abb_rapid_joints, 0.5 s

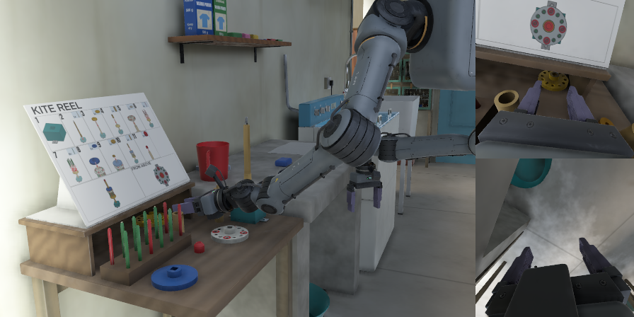R joints 9 -7 -40 76 -1 -87 41, 389 51 649, 0 0 -100, 0 -100 0, 94. L joints -40 32 15 89 31 -8 -129, 294 710 761, 68 69 -25, 71 -70 0, 51. Torso joints 388. Base. Camera -897 925 1147, 93 -30 -21, -31 -95 -3
T_ROB_R: MoveAbsJ [8.9,-7.4,-39.9,75.8,-0.6,-87.4,41.1], vmax, fine, tool0;
T_ROB_R: g_MoveTo 94.0;
T_ROB_L: MoveAbsJ [-40.3,32.3,15.3,88.8,31.2,-8.2,-128.8], vmax, fine, tool0;
T_ROB_L: g_MoveTo 50.8;
Set_torso [388.5];
Set_base [0.0,0.0,0.0];

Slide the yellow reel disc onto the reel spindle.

T_ROB_L: MoveAbsJ [-33.7,34.6,14.1,80.8,28.4,-6.8,-127.3], vmax, fine, tool0;
Set_base [-0.2,0.0,0.0];
